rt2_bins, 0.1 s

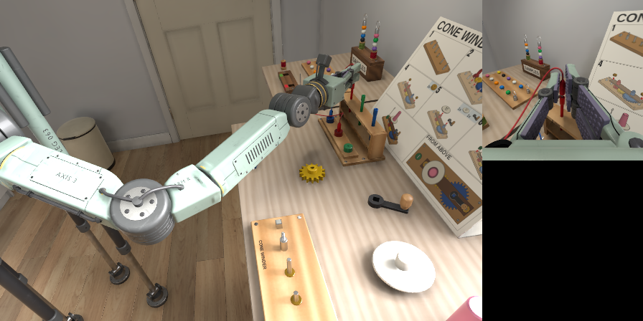R 745 642 944, 26 96 -4, 97 -26 2, 8. Camera 927 -107 1286, -48 61 -63, 84 52 -13

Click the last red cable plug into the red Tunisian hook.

0 129 128 126 128 134 128 255
